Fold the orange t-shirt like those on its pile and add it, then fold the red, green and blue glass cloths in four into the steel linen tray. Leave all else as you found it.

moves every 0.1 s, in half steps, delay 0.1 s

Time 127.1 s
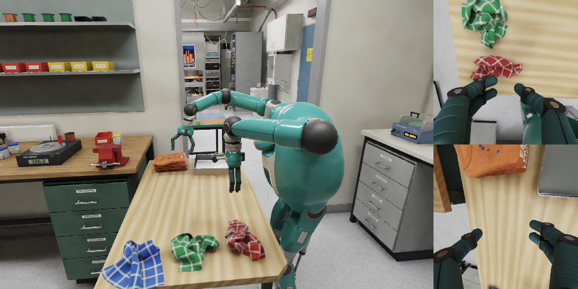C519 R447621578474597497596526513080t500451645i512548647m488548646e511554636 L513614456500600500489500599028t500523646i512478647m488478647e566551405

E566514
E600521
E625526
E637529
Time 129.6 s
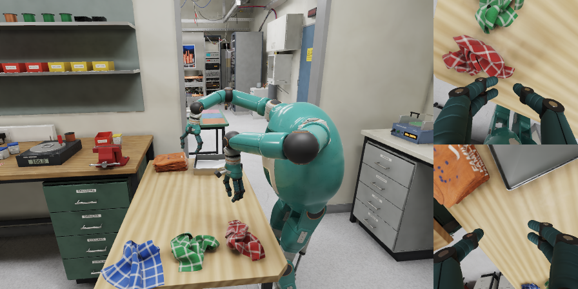C519 R460620581481598495591516461075t500453646i512545647m488546647e516553642 L514631467500600500446500584024t500521646i512479647m488480647e556559407

R525498505492530494500i500499500m500500499 L502532510500472500500
R525498505494530495500t500501500 L502532507500476500500i500501500
R525498505492530494500t500499500m500499501 L502530507500482500500t500499500i500501500m500501500
R525498505492530494500t500503500i500497500m500496501 L502530507500484500500e490510505
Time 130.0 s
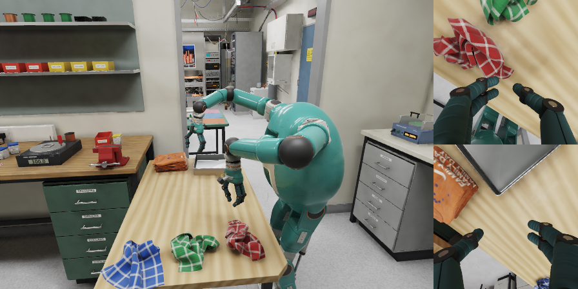C519 R465620582484598494580510441075t500453646i512545647m488545646e518552645 L514638469500600500431500573022t500520646i512481647m488481647e553563408

R526498506491530495500t500502500i500499500m500499500 L502530507500484500500
R526498506491530495500t500504500i500497500m500497500 L500528506500484500500
R526500506492530494500t500500499i500499500m500500499 L503530505500482500500
R525498505492530494500t500500499i500501500m500501500 L502528504500482500500
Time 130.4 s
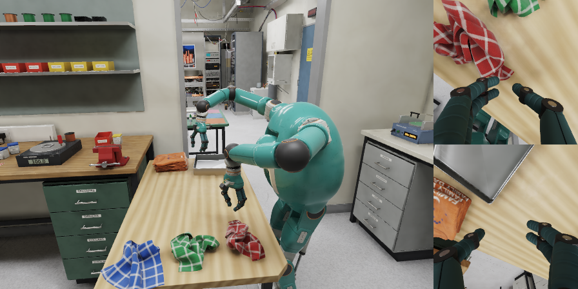C519 R471619583486599491565502424070t500456646i512543647m488542647e521551648 L514644470500600500423500564021t500520646i512481647m488481647e551565409

R525498505492530494500t500499500i500501500m500501500 L502528504500484500500
R525498505492530494500t500500501 L500528503500484500500
R523498504493528496500 L502524501500484500500
R515498505494518498500t500501500 L502514501
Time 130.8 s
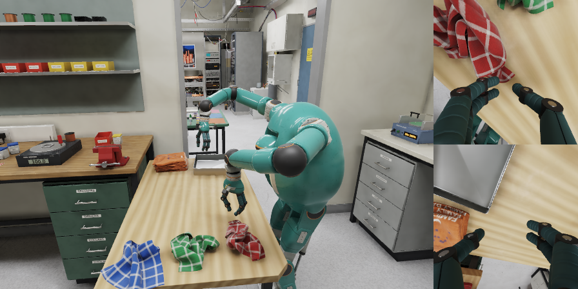C519 R475619584488599489549496413071t500455645i512543647m488543646e524551652 L514650471500600500417500555021t500520646i512481647m488481647e550569410

L502506501
R500500500
hold
L499500502
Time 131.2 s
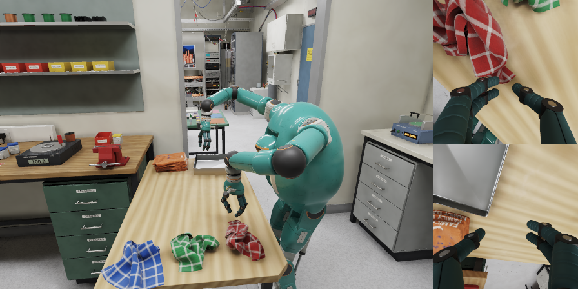C519 R477619584488598487541493409070t500456645i512543647m488543646e526550653 L515652471500600500414500552021t500520646i512481647m488481647e550571410

L496510507
L492522512
L494528510500498500500
L496526507
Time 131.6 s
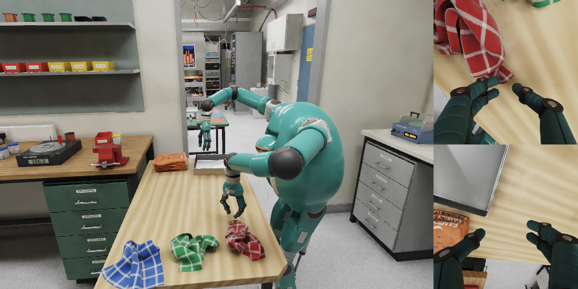C519 R477619584488598487542493409070t500456645i512543647m488543646e526550653 L514655473500600500414500552021t500520646i512481647m488481647e548572411

L502524501
L504524495
L505522491
L505522491
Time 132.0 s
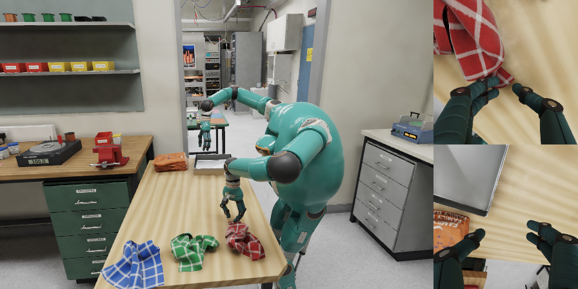C519 R477619584488598487542493409070t500456645i512543647m488543646e526550653 L514660473500600500414500551021t500520646i512481647m488481647e547576412

L502518491
L502516494
L502516494e500500500
L503514497
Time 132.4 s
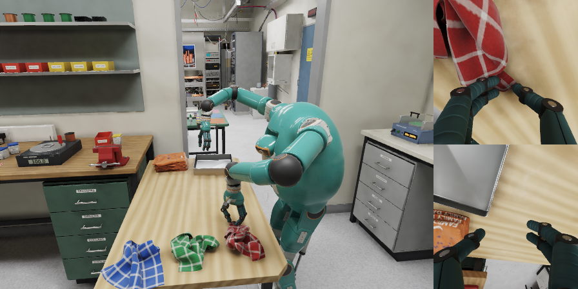C519 R477619584488598487542493409070t500456645i512543647m488543646e526550653 L515664471500600500414500551021t500520646i512482647m488481647e548578411

L500510497
hold
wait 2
L498506499i500498502
L498504499t500497500i500501502m500502501
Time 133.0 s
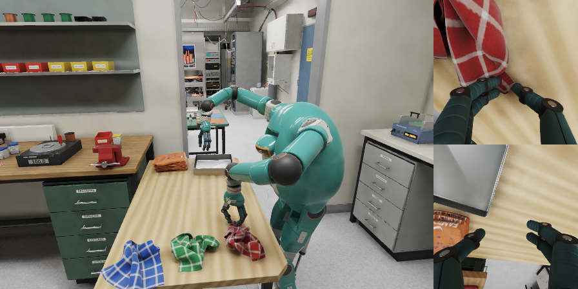C519 R477619584488598487542493409070t500456645i512543647m488543646e526551653 L515664471500600499414500551020t500520646i512483646m488482646e548577412

Lt500493498i500502500m500504499
Lt500486494i500509497m500510496
Lt500484493i500511496m500513495
Lt500492497i500506498m500507498
Lt500500502i500501501m500501501
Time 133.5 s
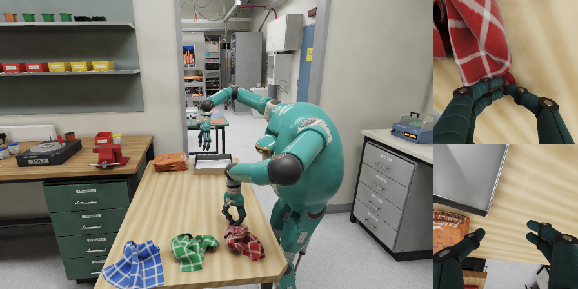C519 R477619584488598487542493409070t500456645i512543647m488543646e526551653 L515665471500600500414500551000t500507641i512490643m488491643e548577411

Lt500504503i500498502m500498502
Lt500504503
Lt500505502i500497502m500497501
Lt500504502i500496502m500497501
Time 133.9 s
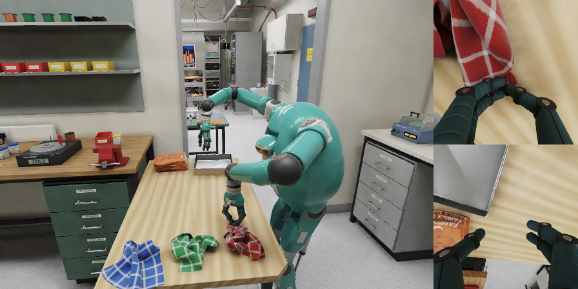C519 R477619584488598487542493409070t500456645i512543647m488543646e526550653 L515665471500600500414500551000t500509643i512491644m488491645e548577411

Lt500499500i500498501m500500501
Lt500494498i500501500m500504499
Lt500493497i500503499m500505498
Lt500487494i500509497m500511496
L500504500t500480488i500516493m500517492
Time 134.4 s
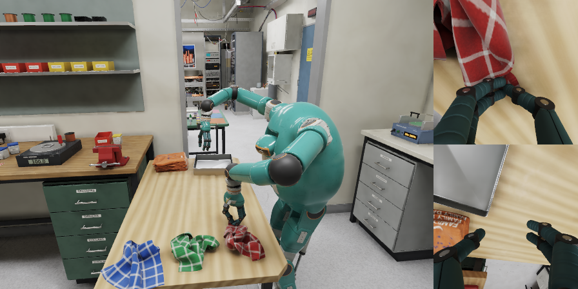C519 R477619584488598487542493409070t500456645i512543647m488543646e526550653 L515665471500600500414500551000t500505642i512492644m488493644e548577411

Lt500479487i500517492m500518491
Li500516492m500517491
L500500500t500482488
Lt500482488i500516492m500515492
hold
Lm500515492
hold
L500496500t500484489i500514493m500513493
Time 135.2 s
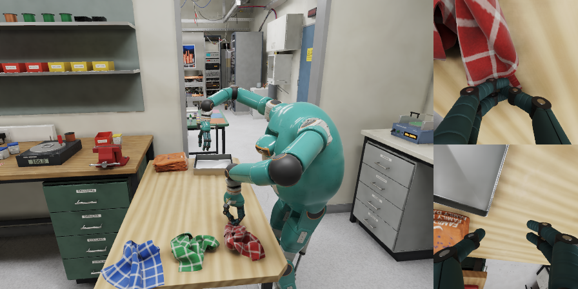C519 R477619584488598487542493409070t500456645i512543647m488543646e526550653 L515665471500600500414500551000t500499640i512498643m488500643e548578411

L500488500t500494497i500506498m500505498
L500482500t500508503i500495502m500493502
L499480502t500513505i500492503m500490504
L499482502t500514505i500490503m500488503
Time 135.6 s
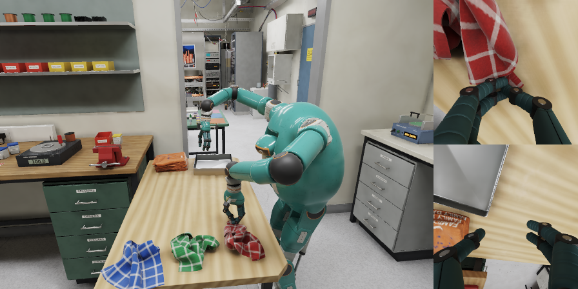C519 R477619584488598487542493409070t500456645i512543647m488543646e526550653 L515662471500600500414500551000t500502641i512495644m488497644e548576411

L499490502t500511503
L497496500t500508501i500493501m500492501
L497498500m500495500
L499498502t500506500i500494500m500494500
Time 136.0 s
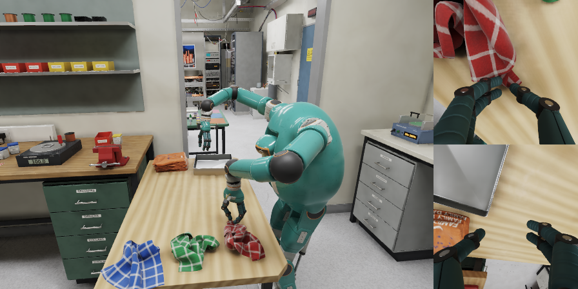C519 R477619584488598487542493409070t500456645i512543647m488543646e526550653 L514660471500600500414500551012t500515646i512486647m488486647e548575411

L499498502
L499498502
hold
hold
L502502501501490498500
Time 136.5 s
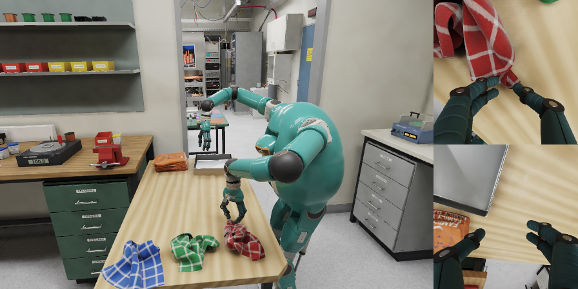C519 R477619584488598487542493409070t500456645i512543647m488543646e526550653 L514660471500600500414500551023t500521646i512480647m488480647e548575411

L503506503500478497500t500501500i500499500m500499500
L503506503498474496500
L502506501498474496500
L502506501500474497500
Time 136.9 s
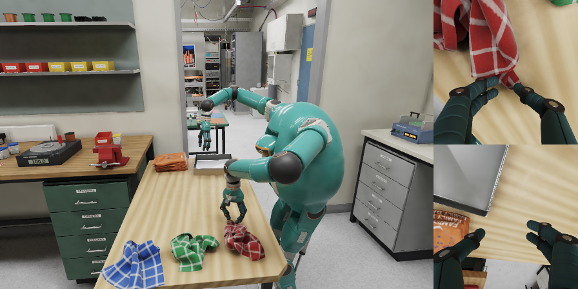C519 R477619584488598487542493409070t500456645i512543647m488543646e526550653 L514661472502600500408502540025t500522646i512480647m488480647e547576412

L503506503498474499500
L502510501498484499500
L500514500
L500518500
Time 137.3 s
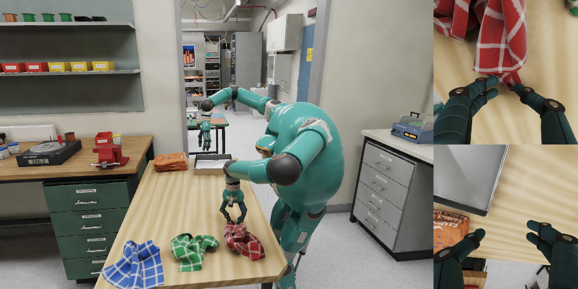C519 R477619584488598487542493409070t500456645i512543647m488543646e526550653 L515662472503600499403503524025t500522646i512479647m488479647e547578412

L500516500
L500510500
hold
Lt500502501
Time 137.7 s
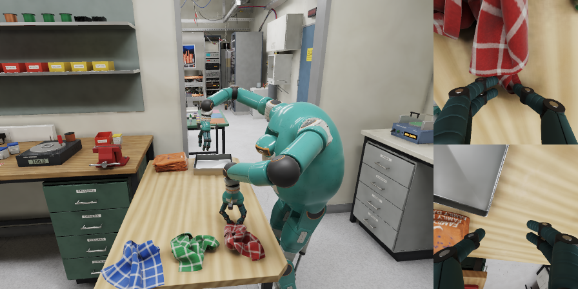C519 R477619584488598487542493409070t500456645i512543647m488543646e526550653 L515664472503600499403503524024t500521645i512479647m488479647e547579412

hold
Lt500501501i500501500m500501500
Lt500497499i500504499m500504499
Lt500492498i500507498m500507498
Lt500490497i500509497m500509497
Lt500490497i500508497m500508497
